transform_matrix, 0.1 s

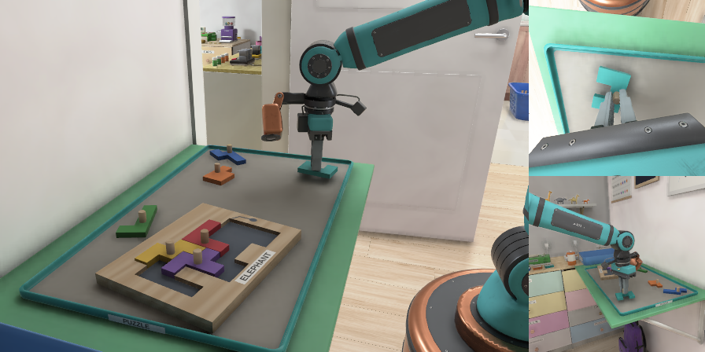R 549 -53 45, 0 0 -100, -9 100 0, 12. Camera 579 888 416, 8 -91 -40, -100 -9 0
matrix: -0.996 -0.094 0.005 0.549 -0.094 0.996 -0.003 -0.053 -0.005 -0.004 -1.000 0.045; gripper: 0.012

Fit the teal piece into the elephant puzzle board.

matrix: -0.999 0.054 0.003 0.566 0.054 0.999 -0.004 -0.027 -0.004 -0.003 -1.000 0.067; gripper: 0.000
